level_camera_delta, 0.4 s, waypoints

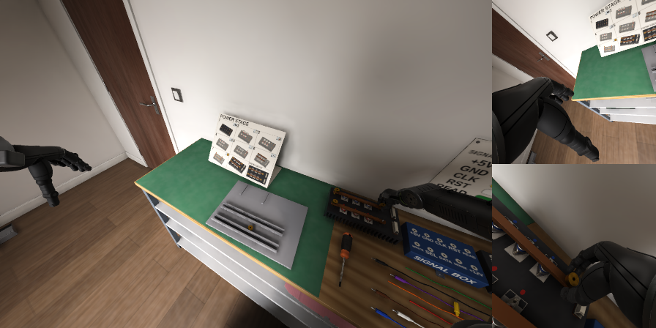R 576 583 412, -1 100 -1, 41 2 91, 25, tips 12 21 104, 20 58 106, 5 58 105, -8 33 52, -18 34 48. L -377 260 242, 0 100 0, 13 0 -99, 81, tips 13 10 103, 18 -89 104, 3 -90 105, -11 -90 102, -24 -88 86. Base. Camera 664, 0 65 76, 100 0 0

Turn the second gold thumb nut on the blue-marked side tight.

R504498502501427500501t500500500i500499500m500500500r500501502l500500502 L500500500500500500500 B500500500
